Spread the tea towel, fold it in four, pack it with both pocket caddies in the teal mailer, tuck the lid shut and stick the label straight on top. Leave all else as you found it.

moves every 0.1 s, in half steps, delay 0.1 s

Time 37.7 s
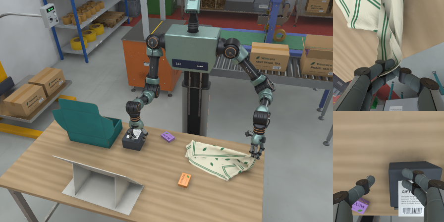C538 R449801559501600498404502529050t500466646i512533647m488533647e470762634 L618798510499594466581521555000t500515644i512503646m488507644e643745606

R499500502501500503500
hold
hold
hold
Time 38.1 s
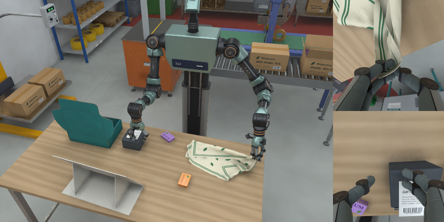C538 R449801559500600500404500529050t500466646i512533647m488533647e471762633 L619800510501594465581520555000t500515644i512503646m488507644e643746606

hold
R497500503 L497496503
hold
hold
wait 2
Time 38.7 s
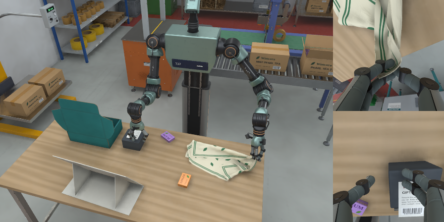C538 R449802559500600500404500529050t500466646i512533647m488533647e471762633 L618800510501594465581520555000t500515644i512503646m488507644e643746606

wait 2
L497496501
L495496503 B499502500
L493498502 B498503500
L491498501 B498504500
L492498499 B498504500
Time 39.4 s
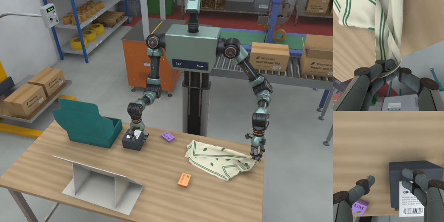C538 R450802559500600500404500529050t500466646i512533647m488533647e472762633 L618800510501594465581520555000t500515644i512503646m488507644e642747606

L490498499 B498505500
L485498499 B497506500
L483496501 B496506500
L483496501 B496507500
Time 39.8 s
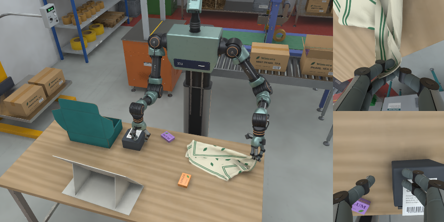C538 R452802559500600500404500529050t500466646i512533647m488533647e474762634 L618800509501594466581520555000t500515644i512503646m488507644e642749606

L483498501 B496508500
L480498497 B495509500
L478498497 B494510500
R499498502 L478498497 B494510500
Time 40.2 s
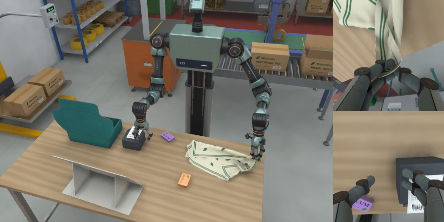C538 R456802560500600500404500529050t500466646i512533647m488533647e477762635 L618800510501594465581520555000t500515644i512503646m488507644e642751605

L476496496 B495511499
L475498498 B494511499
L472498497 B494512500
L472498497 B493512500
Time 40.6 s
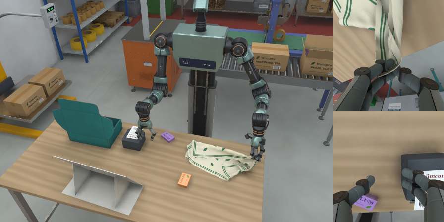C538 R462802562500600500404500529050t500466646i512533647m488533647e484762636 L618800509501594465581520555000t500515644i512503646m488507644e641755605

L470496496 B493513500
L470498496 B493514500
L470496496 B493514500
L470498496 B492514500
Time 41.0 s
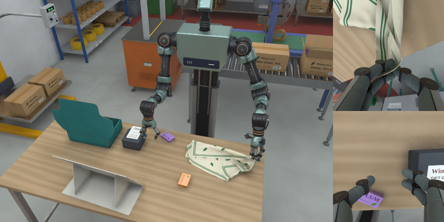C538 R468802563500600500404500529050t500466646i512533647m488533647e490762637 L618799509501594465581520555000t500515644i512503646m488507644e641758605

L468498495 B492514500
L466498495 B492515500
L468498495 B492515500
L466498495 B492515500
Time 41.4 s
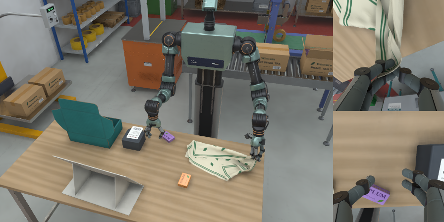C538 R474802564500600500404500529050t500466646i512533647m488533647e496762638 L618800509501594465581520555000t500515644i512503646m488507644e640759605

L466498495 B492515500
L466498495 B492516500
L466496495 B492515500
L465498497 B491515499
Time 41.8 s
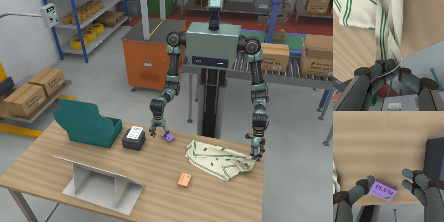C538 R483802566500600500404500529050t500466646i512533647m488533647e505762640 L617799509501594466581520555000t500515644i512503646m488507644e639761604

L466498495 B491515499
L466496495 B492515500
L468498495 B492515500
L466498495 B492515500
